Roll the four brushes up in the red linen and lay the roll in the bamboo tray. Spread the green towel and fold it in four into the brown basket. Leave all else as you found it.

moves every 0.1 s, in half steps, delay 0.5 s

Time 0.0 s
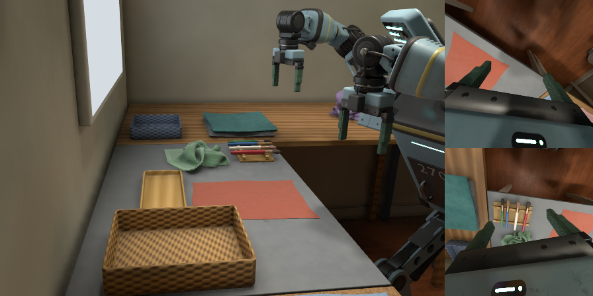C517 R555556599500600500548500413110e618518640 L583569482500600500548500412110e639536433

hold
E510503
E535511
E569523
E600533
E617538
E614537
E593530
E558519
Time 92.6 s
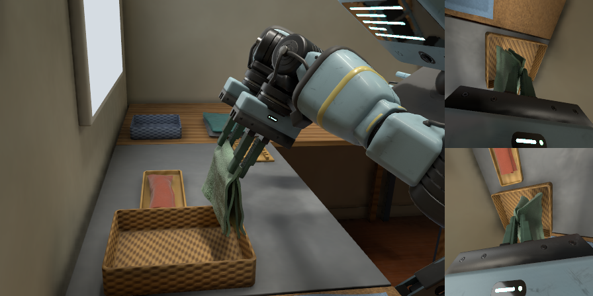C517 R501562455454588494588547512007e547530530 L506562418453588494413453488008e570542361

R453502492499498510500 L453502492499500510500
R405506485497498520500 L405504487497500520500
R385510483497500524500 L385508483497498524500
R385508483497500526500e497516465 L387508483497498526500
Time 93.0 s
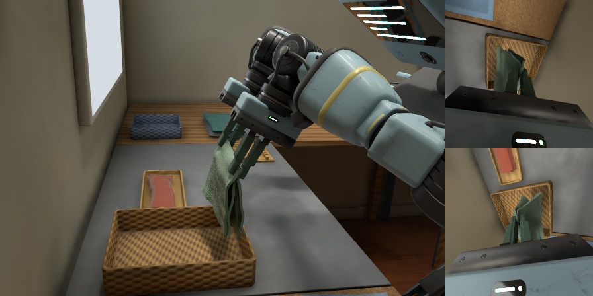C517 R501562454454588494588547512007e547530529 L506562418453588494413453488008e570542360

R393514484497498524500e495518459 L393512484497500526500
R399524484497498522500 L399524484495500522500
R419548489498498516500 L419548487496500516500
R446568493 L445568493499500508500
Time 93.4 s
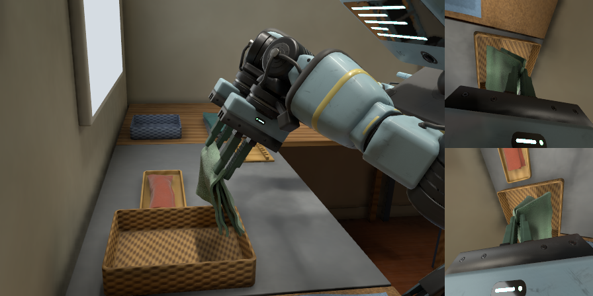C517 R491563453448585493584552512007e547532527 L496563416448585493416448489008e569543363

R478580497500500498500 L478582497501500496500e495534509
R504584501502500488500 L506586501502500488500e496530503
R536578505503500478500 L538578505503500478500
R561570508504500470500 L561570508506500469500
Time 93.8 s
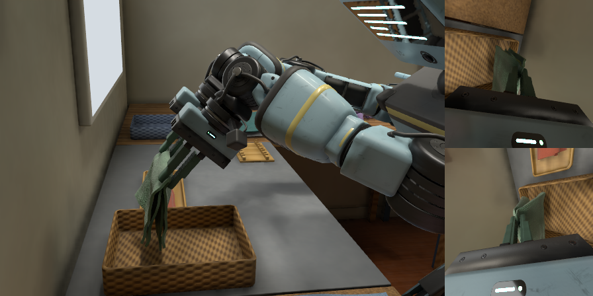C517 R468566449435576491575565511007e546537517 L473566413435576491425435489008e565546370

R575564510505500466500e497514522 L575564510507500465500
R575564510505500464500 L577562510505500464500
R569558509505500466500 L569560509505500466500
R561552510504500468500 L561554508504500468500
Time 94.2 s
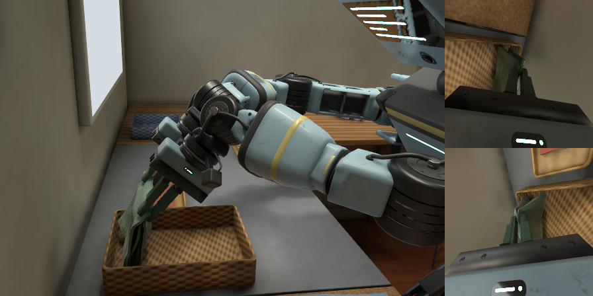C517 R462582449437577491576564511007e544546514 L467582412437577490424436489008e564553373

R553548509504500472500 L554548507504500472500
R544542506505500476500 L542540506503500476500e500512502
R526526503504500484500 L524524503502500484500e500504502
L508508501
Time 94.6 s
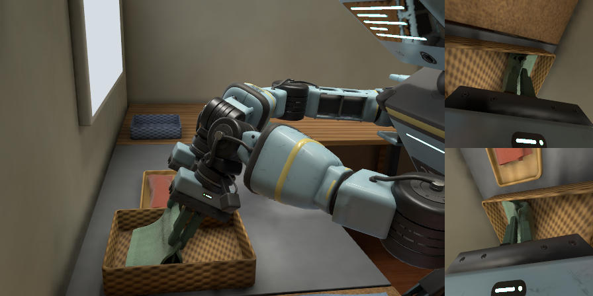C517 R477597450456590494589544513007e544550517 L482597414456590494411456488008e565559369

hold
hold
hold
R500502500498500500528 L500502500500500498527
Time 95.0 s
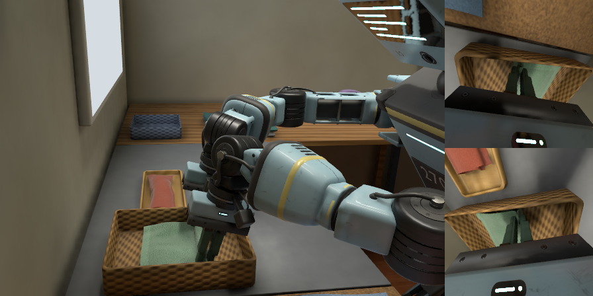C517 R488608452475597497596525514007e543555519 L493607416475597496404475487008e566563369

hold
R500502500500500498500
hold
hold
R500500500
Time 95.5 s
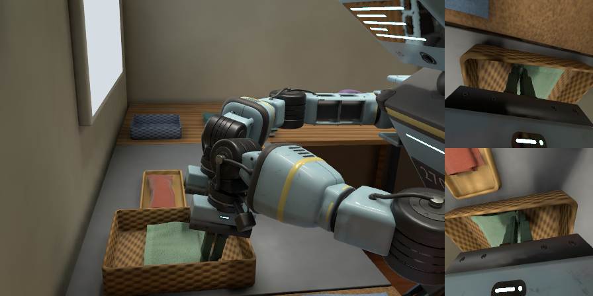C517 R489608452477597497596523514007e543556518 L494608416477597497404477487008e566563369

hold
hold
R500488500 L500488500
R504452501500502498500 L504452499
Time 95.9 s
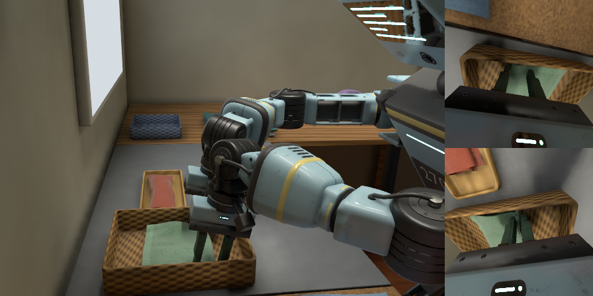C517 R489609452478597497596523514018e543556518 L494609416478598497403478487035e566563369

R509420507e501454506 L513420496500500498500
R518416529500500498500 L526416485501500496500
R525430552501500496500 L538432475501500496500
R529448570 L545448468
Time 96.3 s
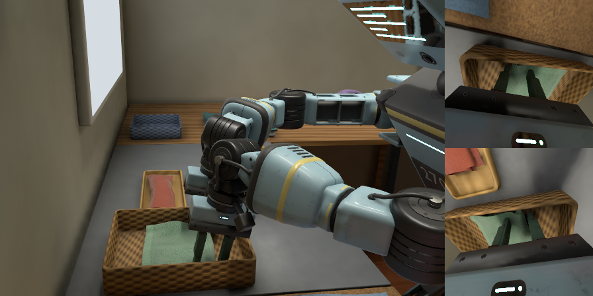C517 R489609452478598497597522514035e543556518 L494609416478598497403478487035e566563369

R534458579 L549458462500500498500
R535464583500500498500e513482586 L552462461501500496500
R535464583501500496500e519482585 L552464461e528482453
R535464583e523486582 L552464461e533472452
